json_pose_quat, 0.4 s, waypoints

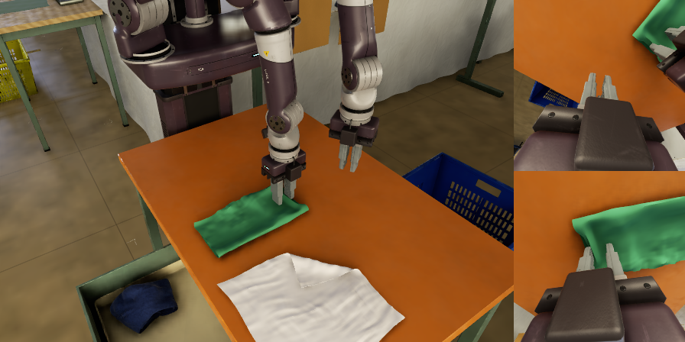R 397 -27 825, 0 0 -100, 4 -100 0, 26. L 473 105 912, 0 0 -100, -87 -50 0, 15. Base. Camera 992 -461 1481, -67 41 -62, 54 84 -3
{"right": {"position": [0.397, -0.027, 0.825], "rotation": [0.001, 1.000, 0.022, 0.000], "gripper": 0.026}, "left": {"position": [0.473, 0.105, 0.912], "rotation": [0.001, 0.866, -0.500, 0.002], "gripper": 0.015}, "base": [0.000, 0.000, 0.000]}

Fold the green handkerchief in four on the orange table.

{"right": {"position": [0.396, -0.021, 0.808], "rotation": [0.001, 1.000, 0.022, 0.001]}, "left": {"position": [0.472, 0.105, 0.912]}}
